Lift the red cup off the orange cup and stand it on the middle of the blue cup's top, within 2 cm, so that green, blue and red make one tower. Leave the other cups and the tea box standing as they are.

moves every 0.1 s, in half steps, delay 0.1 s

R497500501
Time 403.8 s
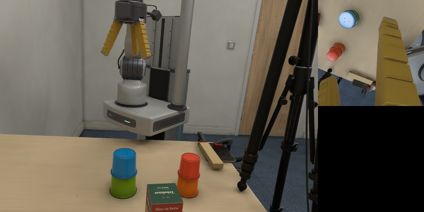C515 R479511425500600500425500566101e475449492

R506506496
R520516489
R538530482
R555544474
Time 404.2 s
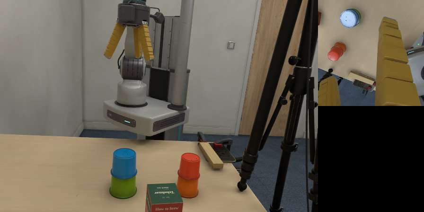C515 R483514424500600500425500566101e476450490

R565552469
R571554467
R573554468
R572556466
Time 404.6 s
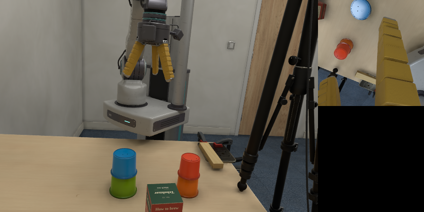C515 R498525417500600501425499566101e482453482

R570558465
R569562467
R565564469
R563568470
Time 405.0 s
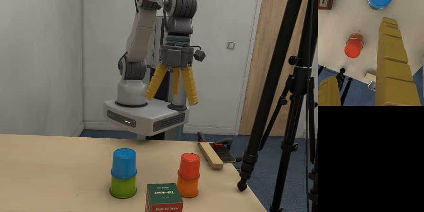C515 R514539409500600501425499566101e490461471

R558572473
R549574478
R536570483
R523564488
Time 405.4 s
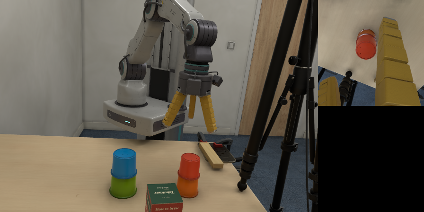C515 R526555404499600501425499566101e499471462

R512550492
R503538497
R500524500
hold
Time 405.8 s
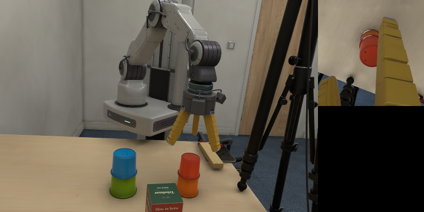C515 R529565402500600500425499566101e502477457

R497500501
hold
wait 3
R496498500
hold
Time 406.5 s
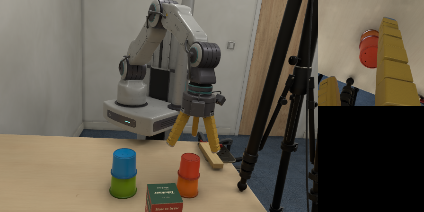C515 R528566402500600500425500566101e502477457

hold
hold
R498514504500500500485
R498532504
R498546504
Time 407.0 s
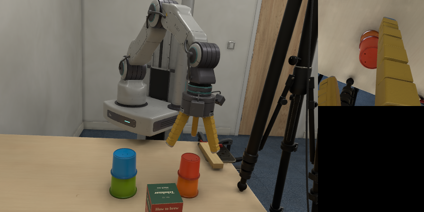C515 R528566402500600500425500566101e502478457

R498552504
R498552504
R499546502
R498536499
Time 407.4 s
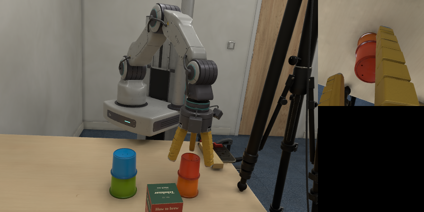C515 R528578403500600500425499566086e504482454

R498524499
R497512501
hold
hold
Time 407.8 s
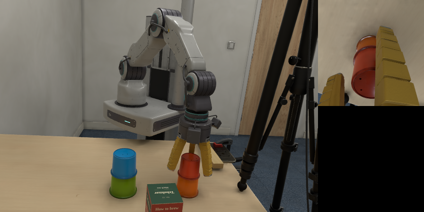C515 R528584403500600500425500566086e505485452

R498498499498500499463
hold
R497500501500500500500
hold
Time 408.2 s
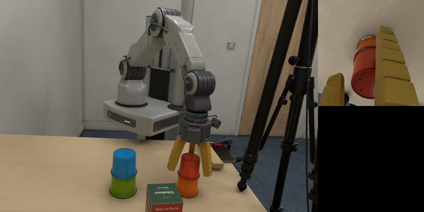C515 R528584403500600500425500566086e505485452

hold
R500498500
hold
hold
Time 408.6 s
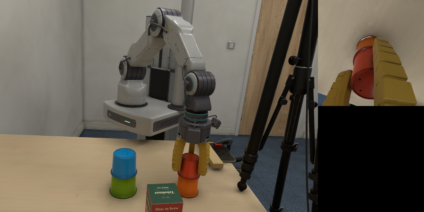C515 R528584403500600500425500566060e505485452

R497500501
hold
R497500501500500500495
hold
hold
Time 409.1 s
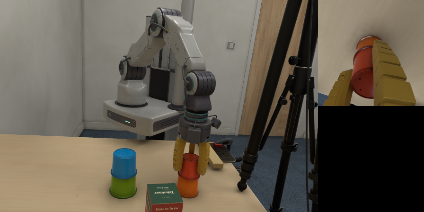C515 R528584403500600500425500566054e505485452

hold
hold
hold
R498488499
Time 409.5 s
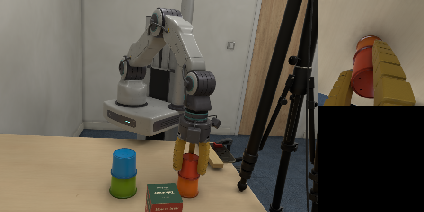C515 R528584403500600500425500566054e505485452

R498472499
R497452501
R497438501
R489422500
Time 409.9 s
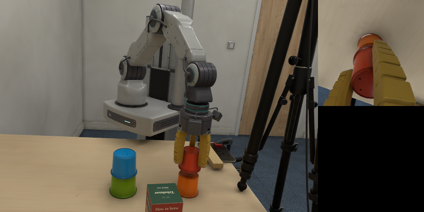C515 R528576403500600500425500566053e504482454

R478414499
R455420498
R435436494
R418460493
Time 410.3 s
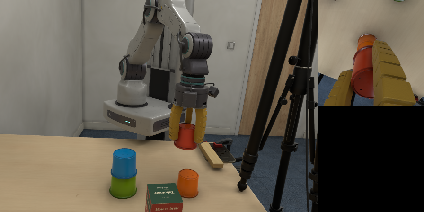C515 R521559402500600499425501566053e499473459

R407480493
R403494493
R403502493
R407508493
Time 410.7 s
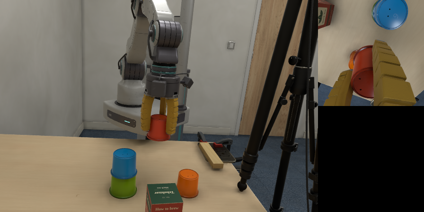C515 R501555401500600500425500566053e488468461

R415512494
R433518495
R449524498
R470526498
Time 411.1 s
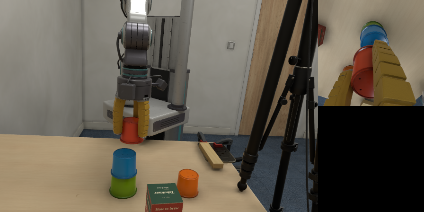C515 R486558400500600500425500566053e480468459

R485522500
R495514502
R497504501
hold
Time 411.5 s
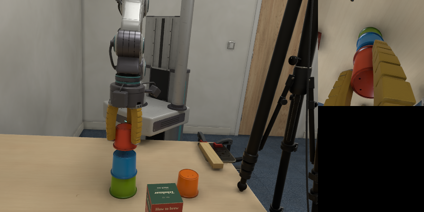C515 R482563399500600500425500566053e478470458

hold
R499510502
R499520502
R500522500
R498518499
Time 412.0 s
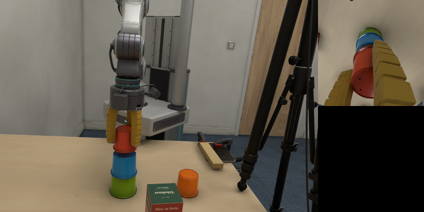C515 R482565399500600500425500566053e478471457

R497514501
R497510501
hold
R499502502
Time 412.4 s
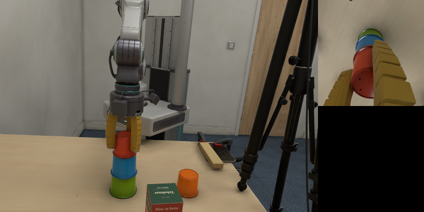C515 R482568399500600500425500566054e478472456

hold
hold
R499502502500500500523
hold
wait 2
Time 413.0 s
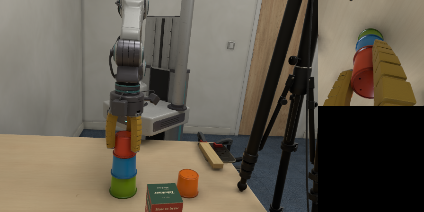C515 R482568399500600500425500566057e478472456

hold
hold
hold
hold
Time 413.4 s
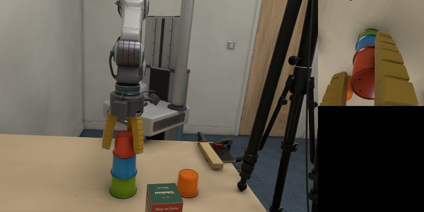C515 R482569399500600500425500566076e478472456

R497490501500500500525
R497476501
R499456502
R500436500
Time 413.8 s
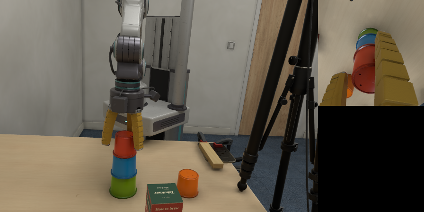C515 R482565399500600500425500566080e478471457

R500424500
R497424501
R497434501
R497450501
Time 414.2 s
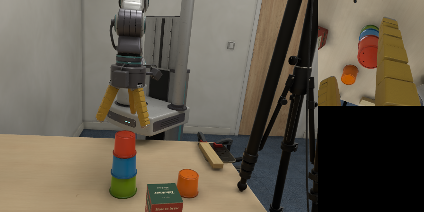C515 R482551399500600500425500566101e478466462

R499470502
hold
R498498499
hold
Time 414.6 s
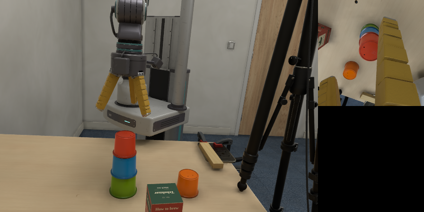C515 R482543399500600500425500566101e477464464

R497500501
hold
hold
hold
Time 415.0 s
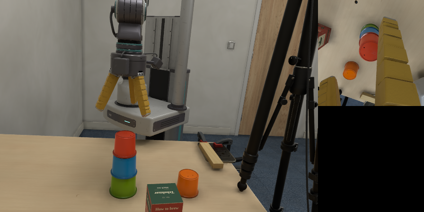C515 R482543399500600500425500566101e477465463

hold
hold
hold
hold
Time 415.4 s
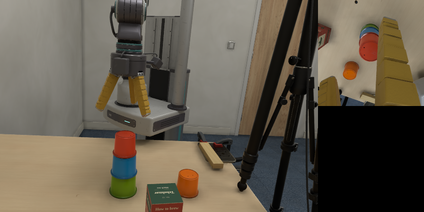C515 R482543399500600500425500566101e477465463

done
